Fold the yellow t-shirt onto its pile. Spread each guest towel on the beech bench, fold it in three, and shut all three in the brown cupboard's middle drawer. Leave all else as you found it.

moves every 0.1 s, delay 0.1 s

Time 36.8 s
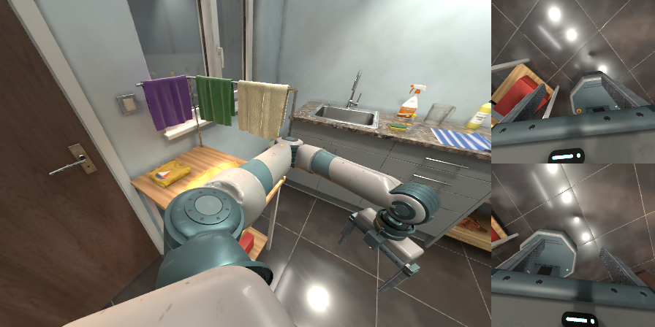C535 R595646213500600500534500406128e608612136 L584635308500600500534500406128e535577376 E570535

R499471500e500472500 L499471500e500472500
R499471500e500472500 L499471500e501472500
R499471500e500472500 L499471500e501472499
R499471500e500471500 L499471499e501472499
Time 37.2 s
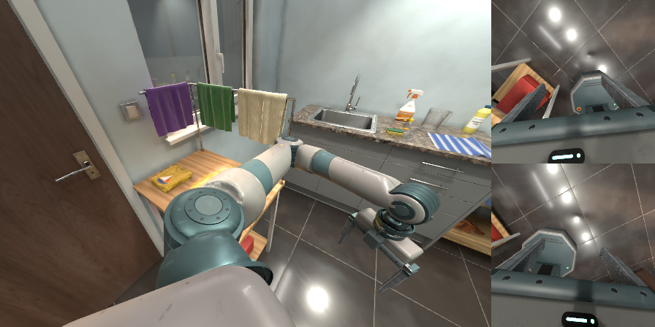C535 R595646213500600500534500406128e608613136 L584635308500600500534500406128e535578376 E570535

R499470499e500471500 L499470499e501472499
R499471499e500472500 L499471499e501472499
R499472499e500472500 L499471500e501473500
R499474500e499473500 L499473500e500474500
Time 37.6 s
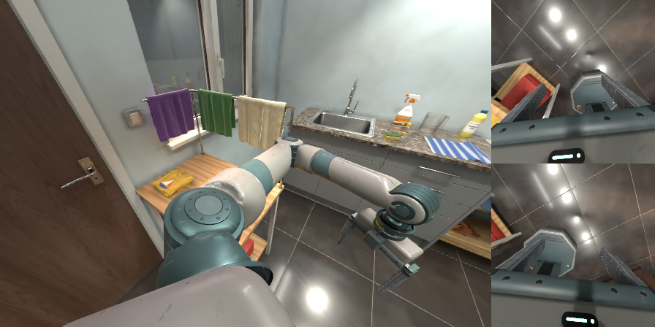C535 R595646213500600500534500406128e608612136 L584635308500600500534500406128e535577376 E570535

R499476500e498474499 L499476500e500475499
R499480500e497477498 L499480500e500478499
R499484500e498482498 L499485499e500483499
R499489499 L499489499
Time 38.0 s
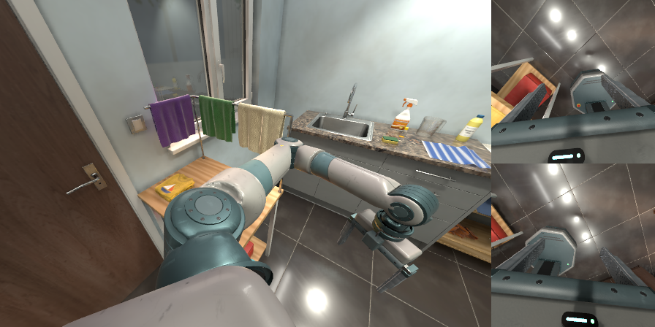C535 R595647213500600500534500406128e607614136 L584637308500600500534500406128e535579376 E570535

hold
hold
hold
R499498500
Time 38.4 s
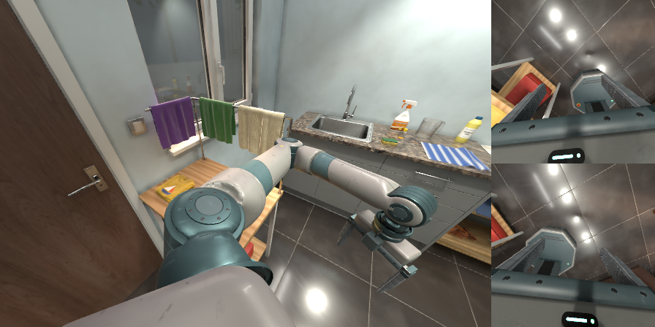C535 R595647213500600500534500406128e607613136 L584637308500600500534500406128e535578376 E570535

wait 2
E507504
E523516
E539527
E542529
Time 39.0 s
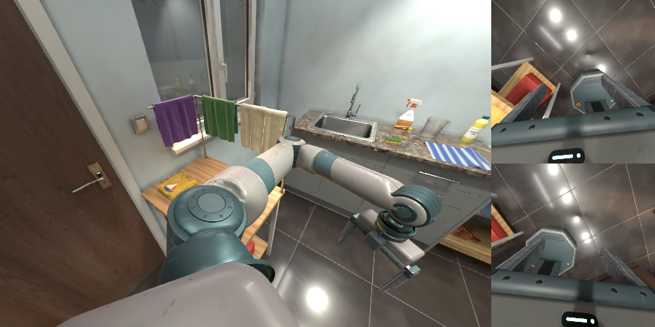C537 R594647208500600500530500405128e602612131 L588636303500600500530500405128e542577374 E573537

hold
hold
hold
hold
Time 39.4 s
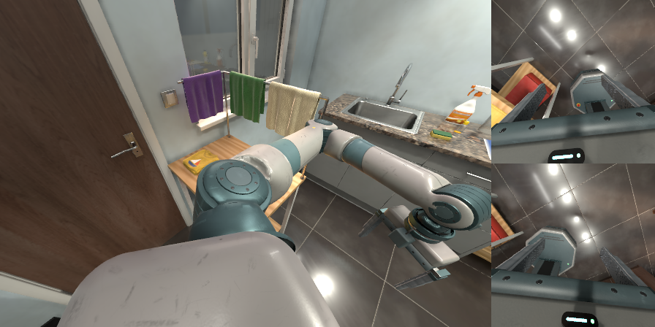C542 R591645197500600500518500402128e590610120 L597634293500600500518500402128e559576368 E580542

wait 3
R499498500 L499497500
R499493500e500493500 L499493500e500494499
R499485500e500485500 L499485500e500486499
R499475500e500476500 L499475500e501477499
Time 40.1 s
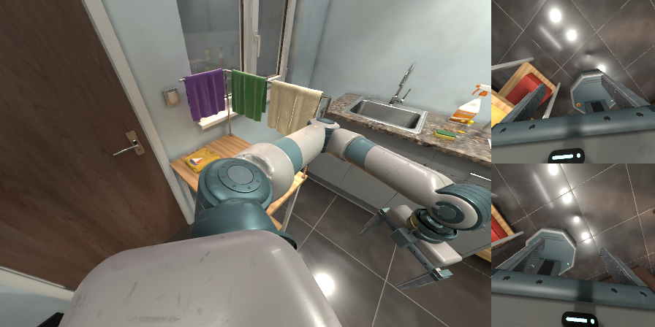C542 R591645197500600500518500402128e589609119 L597634292500600500518500402128e560575368 E580542

R499467499e502471501 L499467500e501471499
R499466499e502470501 L499465499e501469499
R499466500e502470501 L499466499e501470499
R499468500e501470501 L499469500e501470499
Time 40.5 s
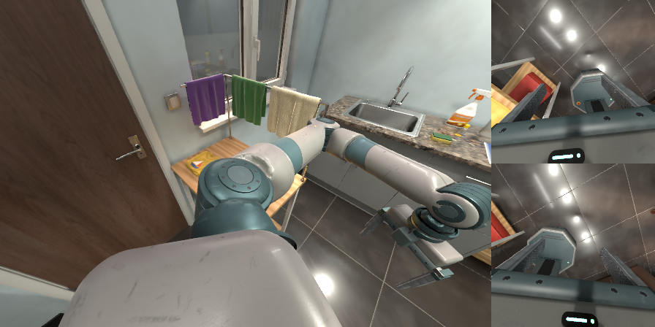C542 R591644197500600500518500402128e590610119 L597633292500600500518500402128e560575368 E580542

R499470500e501470500 L499470500e501471499
R499471500e500471500 L499471500e501472499
R499472500e500471500 L499471500e500472499
R499475500e498473499 L499475500e500474499
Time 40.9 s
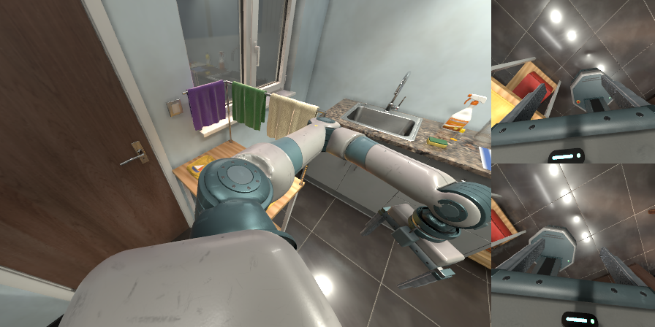C542 R591643197500600500518500402128e590610120 L597633292500600500518500402128e560575368 E580542

R499482500e497480499 L499483500e500481499
hold
hold
hold
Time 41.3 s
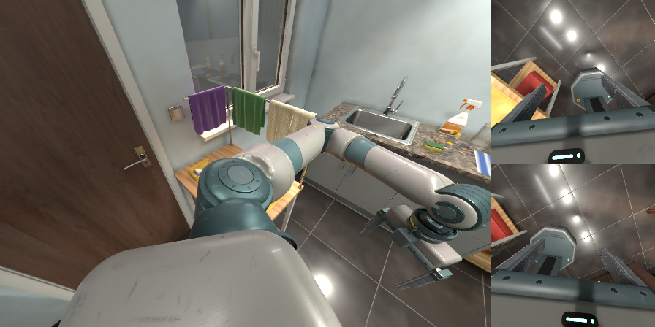C542 R591645197500600500517500402128e589610119 L597634293500600500518500402128e560576368 E580542

hold
R498501500500497500497e502496498 L497500499500503500497
R498503500500494500491e503492496 L494503499500506500491
R497506500500489500500e505486493 L491508499500511500500
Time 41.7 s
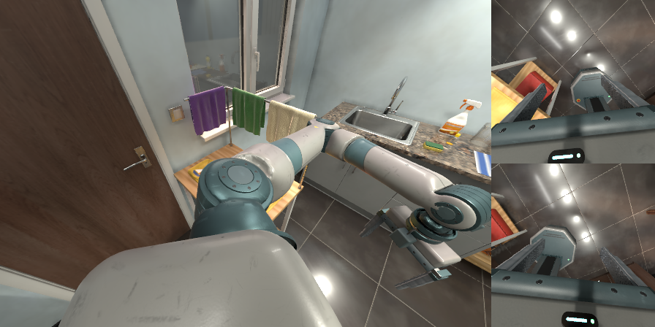C542 R591645197500600500519500402119e589610119 L597635292500600500516500401119e560576368 E580542

R497507501500485500492e506483491 L488512499500515500492
R496510501500481500500e507479491 L486515500500519500500
R496511502500479500493e508478492 L485517500500521500493
R496513502500478500500e508479492 L484517500500522500500
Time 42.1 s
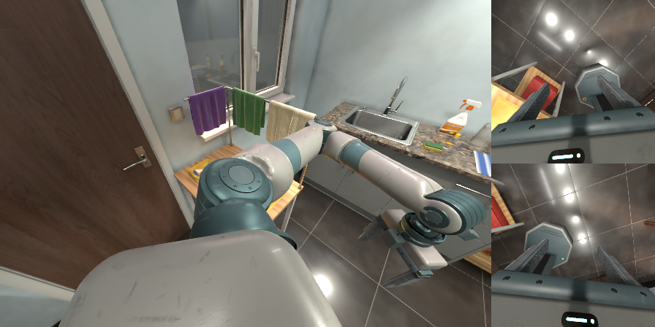C542 R590648198500600500535500406104e591606117 L593639292500600500500500400104e558578369 E580542

R497513502500477500492e509479493 L484518499500523500492
R496513501501477500500e505485495 L483518499500523500500
R496513501501477500493 L483519499500523500493
R496513501501477500500 L483518499500523499500
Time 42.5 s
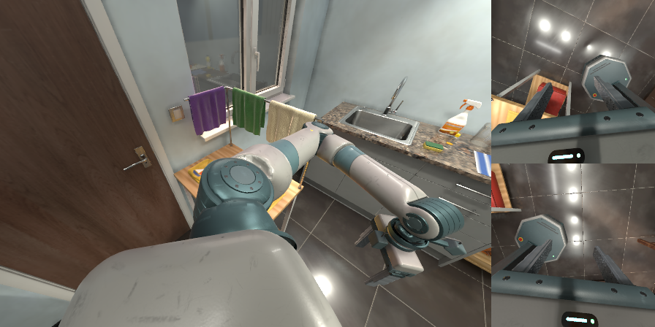C542 R590652198500600500557500418089e593599115 L589645292500600500475500403089e556580370 E580542

R496513502500477500492 L483519499500523500492
R496513502500476500500 L483519499500524500500
R496513502500476500493 L483518499500524500493
R497513502500477500500 L483518499500523500500
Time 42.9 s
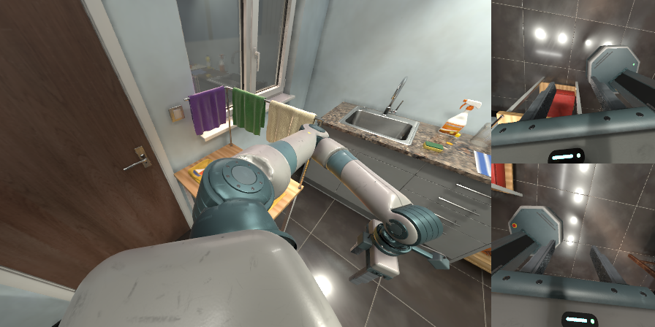C542 R589657199500600500578500438074e593599115 L583652292500600500448500414074e553584371 E580542

R496513502500477500492 L483518499500523500492
R496513502500477500500 L483519499500523500500
R496513502500477499493 L484519500500523500493
R496514502500477499500 L483519499499523500500
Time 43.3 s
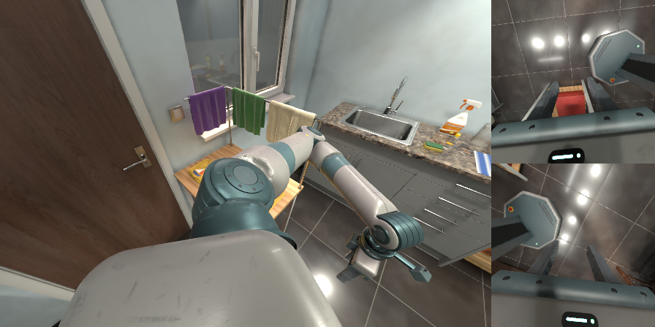C542 R588662199500600500591500459059e593600115 L578658292500600500428500430059e551586372 E580542

R496514502500476500492 L483519499499523500492
R496514501500476500500 L483518499500524500500
R496513502501476500493 L483518499500524500493
R496513502501477500500 L483518499500524500500
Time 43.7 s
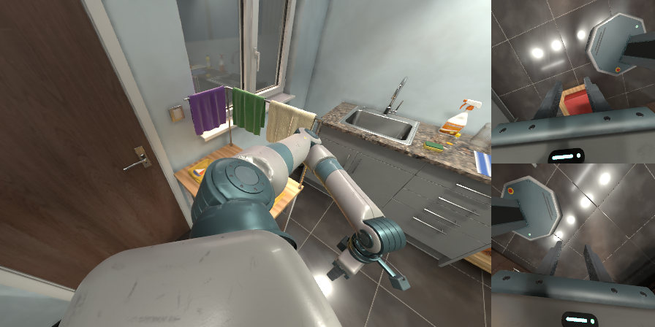C542 R587666200500600500598500481044e593601116 L574663292500600500415500448044e549588372 E580542

R496513501500477500494 L483519499500523500494e496504501
R496512501500479500500 L485517499500521499500
R497510501500481500500 L487515499500518500500
R498508501500486500500 L489511500500514500500
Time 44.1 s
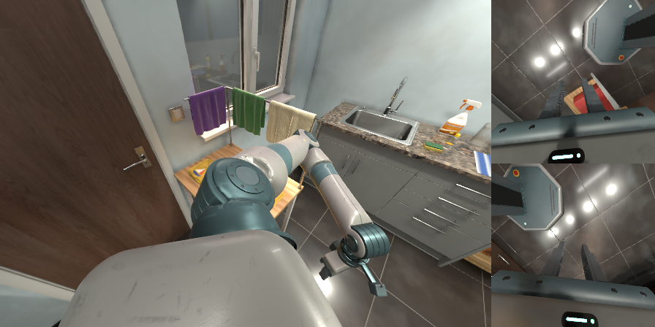C542 R586671200500600500600500508038e593601116 L569670291500600500404500473038e547590373 E580542

R498505501500489500500 L492508500500511500500
R498503500
R498501500500497500497 L497502500500503500497
R499500500500499500497 L498500500500501500497
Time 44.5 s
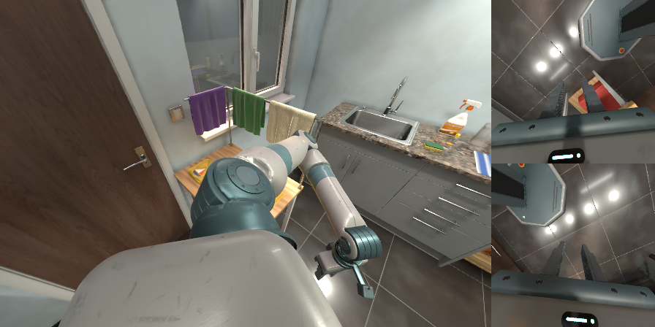C542 R586672201500600500598500518035e593601117 L567672291500600500402500482036e547591373 E580542

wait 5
L499499499
R498498499 L498499499
hold
hold
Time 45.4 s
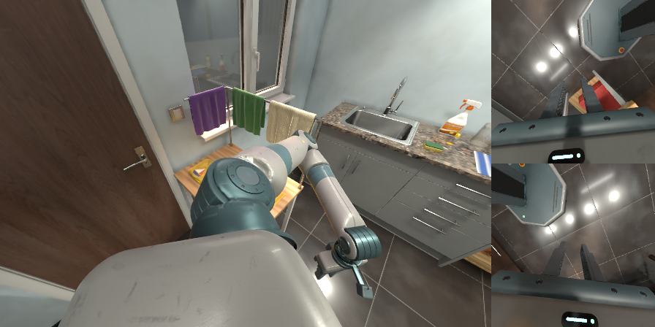C542 R586672201500600500598501518035e593601117 L567672291500600500402500482035e547591373 E580542

hold
hold
Le497505500
Le490515500
Le484525499
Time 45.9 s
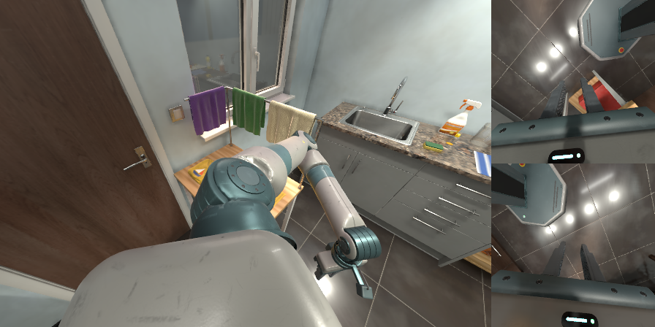C542 R586672201500600500598501518035e593601117 L566672291500600500402500482035e546593373 E580542

Le480531497
L499499500e478534496
Le478535494
Le478535492
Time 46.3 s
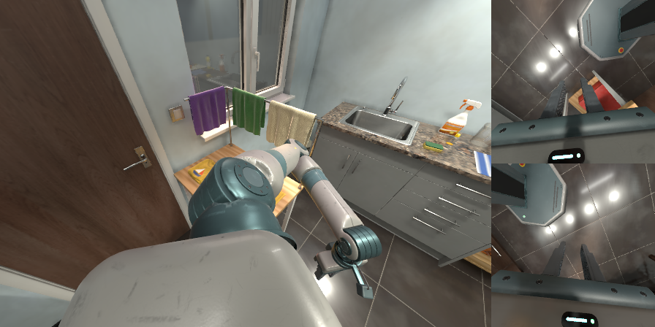C542 R586672201500600500598501518035e594601117 L567672291500600500402499482035e539603372 E580542

Le478535490
Le478535488
Le478536486
Le478536484
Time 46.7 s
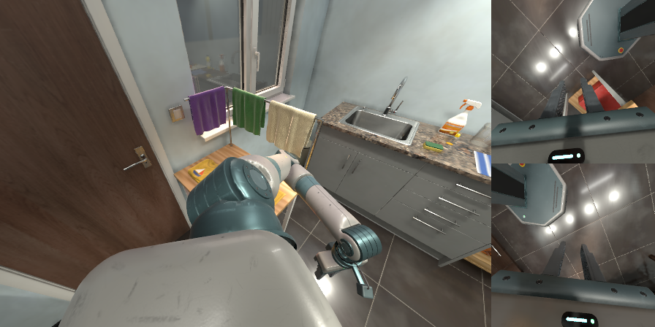C542 R586672201500600500598501518035e594601117 L567672291500600500402499482035e532614368 E580542

Le478536482
Le478536480
Le479536477
Le479536475
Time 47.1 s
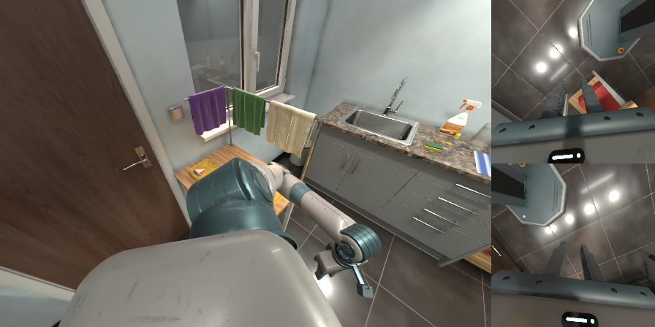C542 R586672201500600500598501518035e594601117 L567672291499600499402499482035e525625363 E580542

Le480533474
hold
hold
hold
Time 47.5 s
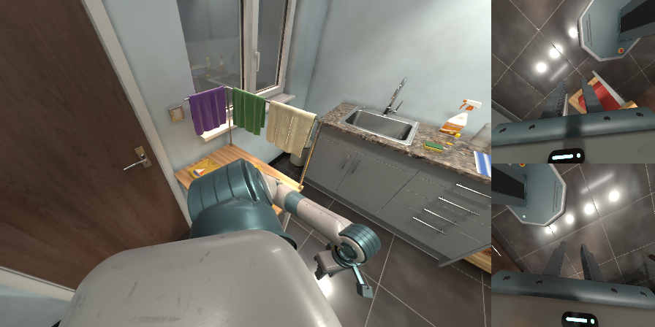C542 R586672201500600500598501518035e594601117 L567672291500600499402499482035e521632357 E580542

hold
hold
B500501501
B496507509
B489518523
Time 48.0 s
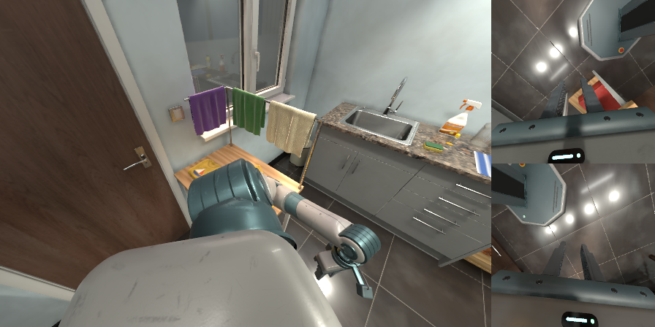C542 R586672201499600500598501518035e594601118 L567672291500600500402500482035e518633357 E580542

R497498503500500499500 B480530539
R495497506 B473540552
B469547562
B467549566
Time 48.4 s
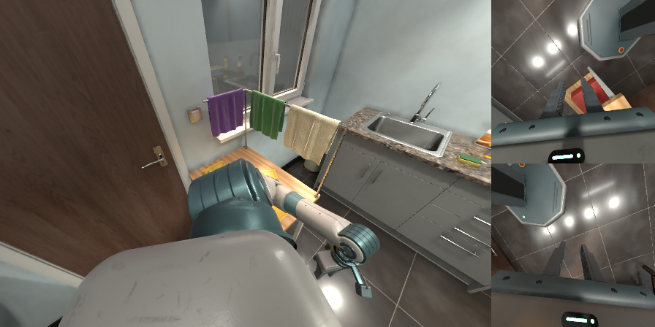C542 R584672202500600501598500518035e592602119 L565672293499600500402499482035e518633359 E580542

B467548565
B470543558
B477536548
B484525534
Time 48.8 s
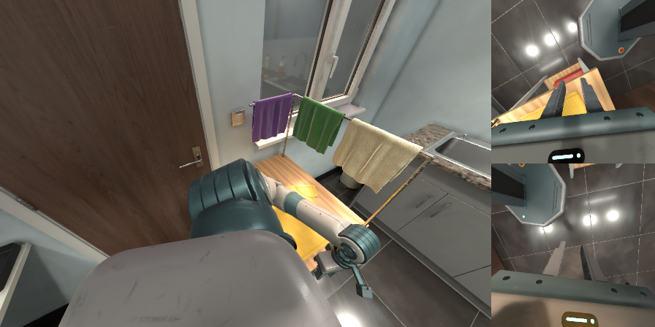C542 R586672200500600500598500518035e594601115 L567672291500600499402500482035e520633355 E580542

B492513518
B498508509
B501516514
B502531525
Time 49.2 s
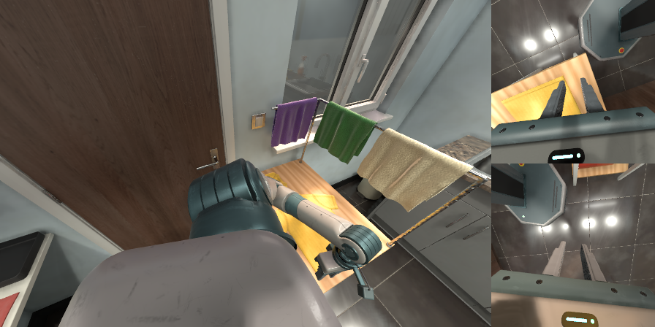C542 R586672201500600500598500518035e594601119 L567672291500600500402500482035e520633358 E580542

B502546536
B501555543
B500559547
B501557546
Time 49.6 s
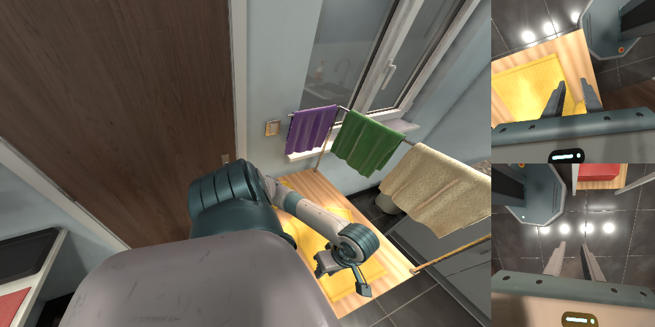C542 R585672202500600500598500518035e593602119 L566672293500600500402500482035e519633358 E580542

B501551541
B501539533
B500525522
B500511510
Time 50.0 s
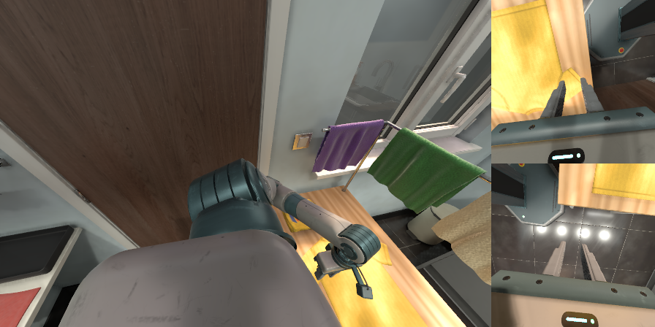C542 R586672200500600499598500518035e593601114 L567672290500600499402500482035e520633354 E580542

hold
hold
hold
hold
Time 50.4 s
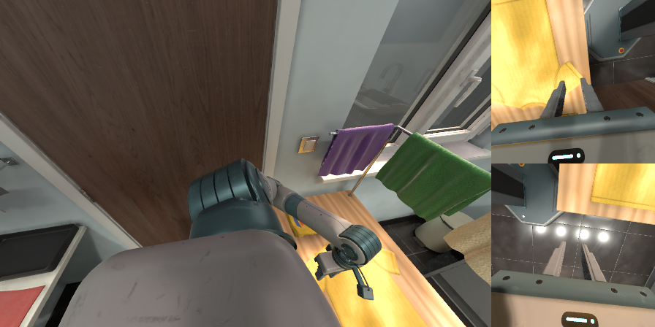C542 R586672200500600500598500518035e593601116 L567672291500600500402500482035e521633356 E580542

hold
hold
hold
hold
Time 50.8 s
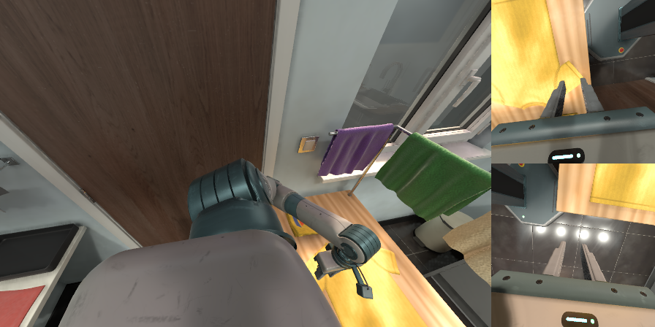C542 R586672201500600500598500518035e593601116 L567672291500600500402500482035e520633356 E580542

E498501
E484503
E458507
E425511
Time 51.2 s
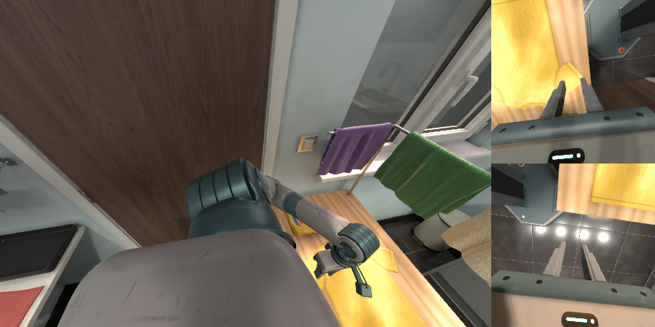C542 R586672202500600500598500519035e595601118 L566672292500600500402500481035e518633357 E579542

E393516
E368520
E355522
E354522
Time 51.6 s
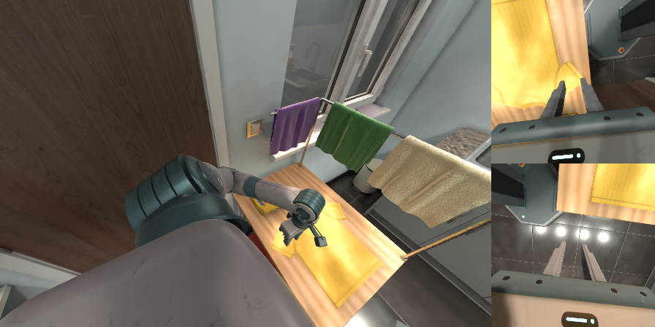C547 R588671246500600500579500562035e635600175 L529670317500600500421500438035e458631352 E552546

E366520
E388517
E421512
hold
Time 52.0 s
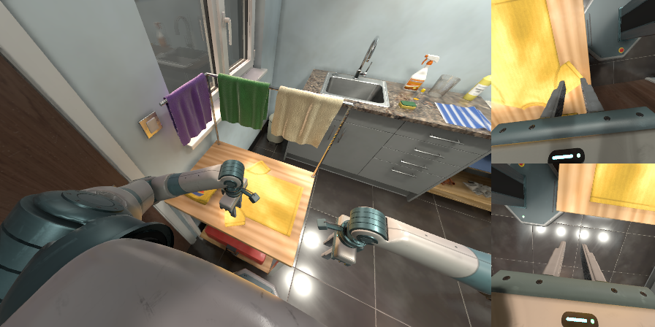C551 R569669288500600500538500592035e644598249 L483669322500600500462500408035e403630318 E523551

hold
hold
hold
hold
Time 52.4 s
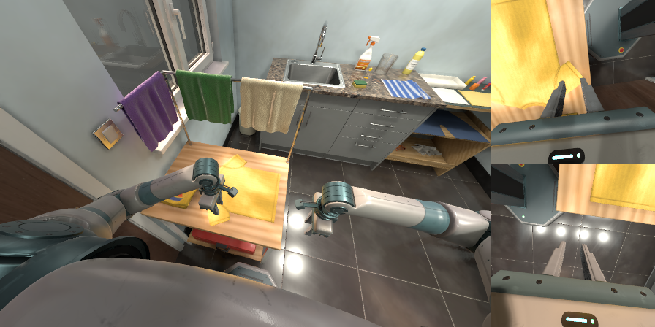C552 R559668299500600500524500597035e639598272 L469668319500600500476500403035e391629303 E514552

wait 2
R493500504 L499500499500498500500e498497502
R485500510 L498501499500496500500e496494504
R475502518 L496503500500492500500e492490506
R467505524 L495505500500490500500e489488507
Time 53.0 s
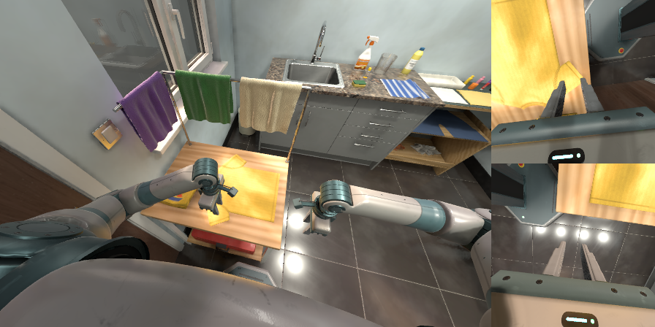C552 R557669300500600500524500597035e638598274 L469668319500600500478500403035e390629303 E514552

R461509528 L494509501500487500500e487486507
R458513529 L494513500500485500500e486486505
R459517529 L493517500500484500500e485487503
R462520527500500500497 L493520499500484500497e487489501
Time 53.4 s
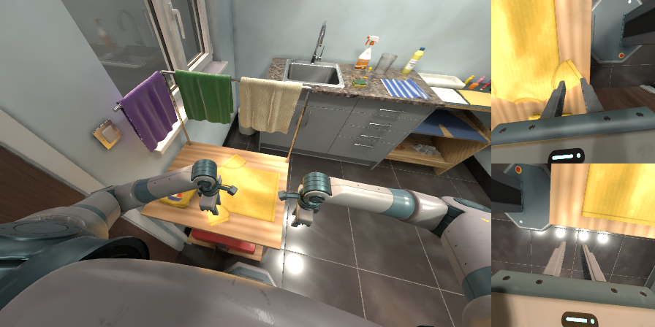C552 R545672309500600500524500597035e624604286 L467672319500600500493500400035e385624304 E514552

R467523524 L494523500501484500500e489495496
R472525521 L495525500501484500500
R478527517 L495527500501484500500
R483529513 L495530500500484500500
